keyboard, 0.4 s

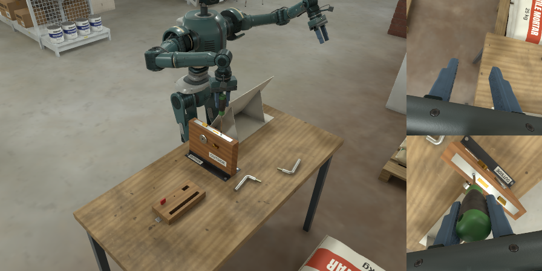R 80 762 1232, 0 100 -1, -98 0 -19, 33. L 638 666 1718, 41 82 -39, -69 0 -72, 43. Base. Camera 1131, 0 60 80, 100 0 0

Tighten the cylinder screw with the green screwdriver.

R> q49 x32
